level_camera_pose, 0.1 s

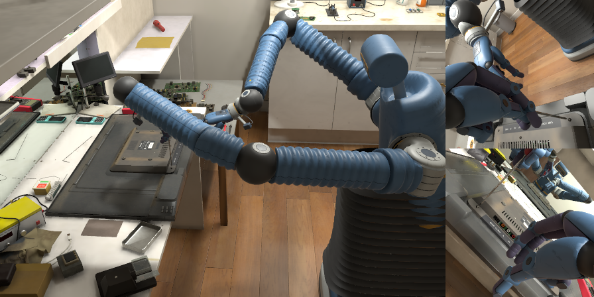R -81 865 1459, -34 94 -1, -94 -34 -3, 35, tips 15 17 144, 24 66 142, 7 66 142, -8 32 70. L -230 774 1350, -6 99 16, -92 1 -40, 0, tips 15 -50 143, 23 -36 140, 5 -46 142, -9 -36 58. Camera 952, -1 52 85, 100 3 0
R480716615466594499406466497035t500500500i500500500m500500500r500500500 L442694587494599516408501460000t500500500i500500500m500500500r500500500

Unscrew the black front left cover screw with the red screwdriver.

Lt497475492i494508495m499520489r500500501
